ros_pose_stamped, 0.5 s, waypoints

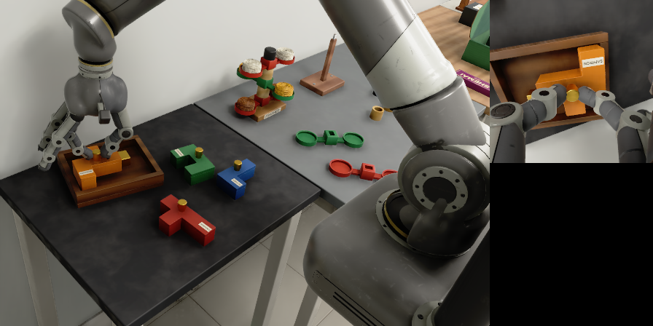R 638 213 89, 1 4 -100, 43 90 4, 11, tips 0 -17 175, 30 99 175, 0 17 177, -30 99 175. Camera -71 608 706, 50 -61 -61, -70 -70 13
pose: {position: {x: 0.6377, y: 0.2129, z: 0.0887}, orientation: {x: 0.221, y: 0.975, z: 0.020, w: 0.003}}
gripper: {position: 0.0106}
thumb: {thumb_x: 0.0000, thumb_y: -0.0169, thumb_z: 0.1750}
index: {index_x: 0.0303, index_y: 0.0993, index_z: 0.1750}
middle: {middle_x: 0.0000, middle_y: 0.0170, middle_z: 0.1774}
ring: {ring_x: -0.0303, ring_y: 0.0993, ring_z: 0.1750}

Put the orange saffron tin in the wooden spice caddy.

pose: {position: {x: 0.6381, y: 0.2133, z: 0.0771}, orientation: {x: 0.221, y: 0.975, z: 0.020, w: 0.003}}
gripper: {position: 0.0000}
thumb: {thumb_x: 0.0000, thumb_y: 0.0035, thumb_z: 0.1653}
index: {index_x: 0.0303, index_y: 0.0991, index_z: 0.1751}
middle: {middle_x: 0.0000, middle_y: -0.0160, middle_z: 0.1603}
ring: {ring_x: -0.0303, ring_y: 0.0991, ring_z: 0.1751}
